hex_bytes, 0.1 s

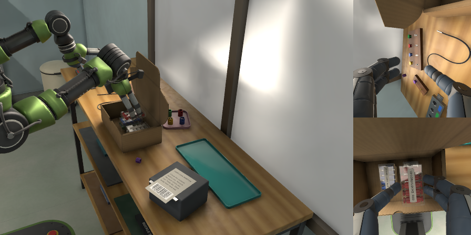R -131 578 1003, 30 95 12, 47 -4 -88, 38, tips 0 -28 145, 12 27 146, -12 27 147. L -270 521 1227, 71 59 38, -52 81 -28, 44, tips 0 32 145, 12 -30 146, -12 -30 146. Base. Camera 682, 2 51 86, 100 -3 0

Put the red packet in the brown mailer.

8067FD82E800800800D15800800800800800800800800800800800800800800800A49800800800800800800800800800800800800
